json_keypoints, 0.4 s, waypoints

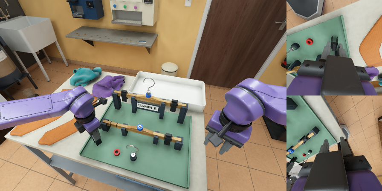R 382 -182 179, 0 0 -100, -50 -87 0, 39. L 402 269 79, 0 0 -100, 57 82 0, 26. Base. Camera 132 14 606, 71 12 -69, 16 -99 0
{"right": {"points": [382.3, -181.9, 298.9, 396.3, -156.0, 178.9, 367.1, -207.1, 178.9]}, "left": {"points": [402.8, 268.8, 199.1, 415.6, 287.6, 79.1, 389.4, 249.8, 79.1]}, "base": [0.0, 0.0, 0.000]}

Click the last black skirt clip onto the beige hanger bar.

{"right": {"points": [382.2, -181.4, 298.9, 396.4, -155.8, 178.9, 367.1, -206.8, 178.9]}, "left": {"points": [402.6, 268.9, 198.4, 408.2, 277.0, 78.3, 396.8, 260.6, 78.4]}}
